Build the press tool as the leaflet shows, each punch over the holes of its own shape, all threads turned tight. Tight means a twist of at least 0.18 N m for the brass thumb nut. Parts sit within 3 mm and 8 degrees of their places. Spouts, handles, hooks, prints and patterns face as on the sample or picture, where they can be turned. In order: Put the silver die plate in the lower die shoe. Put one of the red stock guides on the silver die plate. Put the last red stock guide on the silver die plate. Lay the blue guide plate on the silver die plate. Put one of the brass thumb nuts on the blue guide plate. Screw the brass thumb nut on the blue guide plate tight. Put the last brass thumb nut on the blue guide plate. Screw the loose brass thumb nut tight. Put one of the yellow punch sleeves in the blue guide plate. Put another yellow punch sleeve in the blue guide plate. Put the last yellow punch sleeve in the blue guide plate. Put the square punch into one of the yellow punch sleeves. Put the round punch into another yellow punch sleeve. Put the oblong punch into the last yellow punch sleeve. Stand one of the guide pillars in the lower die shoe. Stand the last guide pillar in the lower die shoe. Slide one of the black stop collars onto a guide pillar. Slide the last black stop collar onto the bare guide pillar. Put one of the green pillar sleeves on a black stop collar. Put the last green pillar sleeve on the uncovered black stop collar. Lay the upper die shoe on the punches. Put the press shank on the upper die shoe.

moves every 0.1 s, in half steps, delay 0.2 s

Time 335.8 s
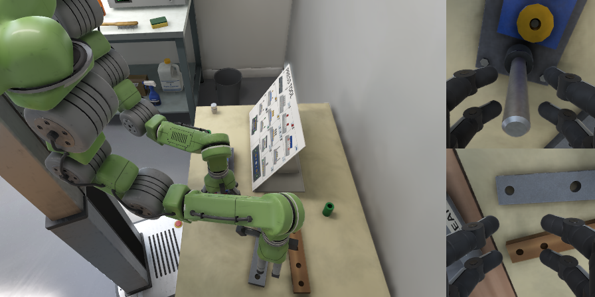C551 R521691313500600500527500596037t518473647i518526647m482526647r482474646e448642334 L487705366501600491597501525040t519528647i518472646m482473646r482526646e424657414

L489424533499508502500
L484454560496512503500
L477484585495516502500
L467508605495520502500
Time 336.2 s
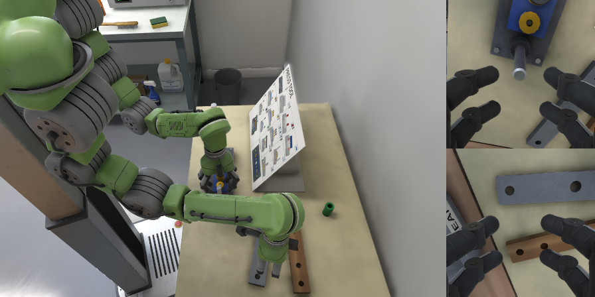C551 R521691312500600500527500596037t518473647i518526647m482526647r482474646e448642334 L486689370501600490598501522040t519528647i518472646m482473646r482527647e425655415

L461518615495522502500
L457520620495522502500
L455516619493522501500
L456514617494522499500
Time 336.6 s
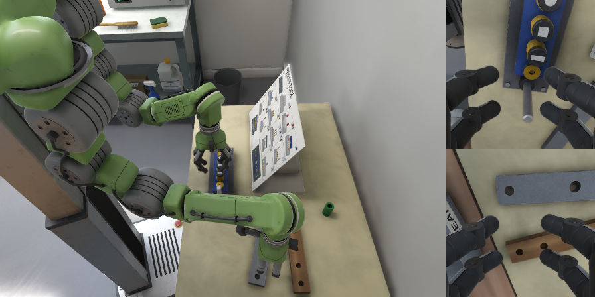C551 R521691313500600500527500596037t518473647i518526647m482526647r482474646e448642334 L480688391499599485600502508040t519528647i518473646m482473646r482527647e415657426

L460514617496522500500
L473516619496522500500
L484518620494522499500
L495528613494520499500
